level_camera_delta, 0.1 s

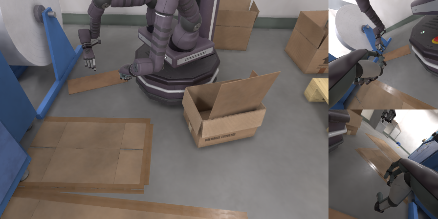R -474 888 1268, 10 96 -25, 31 -26 -91, 27, tips 15 11 122, 15 72 122, 6 35 80, -9 32 71, -22 32 63. L -187 756 973, -13 97 21, 67 24 -70, 0, tips 34 -89 105, 30 -118 140, 5 -31 67, -9 -29 61, -21 -30 57. Camera 1081, 0 71 71, 100 0 0

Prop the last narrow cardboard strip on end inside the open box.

R489516534500499500500t501500500i500499500m500500500r500500499l500500499 L460539543499499497500t500500500m500500500r500500500l500500500
